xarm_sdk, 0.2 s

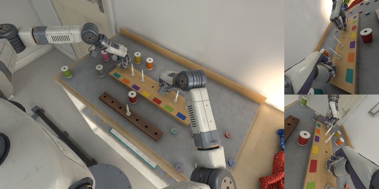R 571 -55 61, 2 6 -100, 42 90 6, 0, tips 15 38 124, 23 55 125, 7 52 125, -10 41 59, -22 41 53. L 567 205 60, 6 -6 -100, -64 76 -8, 0, tips 15 -39 124, 24 -54 126, 6 -55 125, -10 -42 60, -21 -40 55. Camera 167 -262 672, 43 37 -82, 63 -78 -2
right.set_servo_cartesian([570.7, -54.7, 61.0, 176.6, -0.3, 155.0])
right.set_gripper_position(3)
right.move_thumb(15.1, 38.4, 124.2)
right.move_index(23.3, 55.0, 125.4)
right.move_middle(6.7, 52.5, 125.1)
right.move_ring(-9.7, 41.3, 59.0)
right.move_little(-21.6, 40.6, 53.5)
left.set_servo_cartesian([567.1, 205.3, 59.7, -175.5, 0.5, -140.1])
left.set_gripper_position(3)
left.move_thumb(14.9, -39.3, 123.6)
left.move_index(24.2, -54.4, 125.6)
left.move_middle(5.8, -54.9, 124.7)
left.move_ring(-9.8, -41.9, 60.5)
left.move_little(-21.1, -40.2, 54.9)

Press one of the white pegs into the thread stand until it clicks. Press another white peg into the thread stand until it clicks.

right.set_servo_cartesian([570.7, -54.5, 48.3, 176.6, -0.3, 155.0])
right.set_gripper_position(0)
right.move_thumb(15.9, 44.3, 122.3)
right.move_index(22.8, 51.2, 124.1)
right.move_middle(6.4, 50.4, 124.1)
right.move_ring(-9.7, 41.3, 59.6)
right.move_little(-21.2, 40.0, 54.0)
left.set_servo_cartesian([567.1, 205.2, 47.2, -175.4, 0.5, -140.1])
left.set_gripper_position(0)
left.move_thumb(15.5, -43.0, 122.5)
left.move_index(23.1, -52.4, 124.7)
left.move_middle(5.8, -53.9, 124.3)
left.move_ring(-9.9, -41.9, 60.4)
left.move_little(-20.7, -40.3, 55.1)
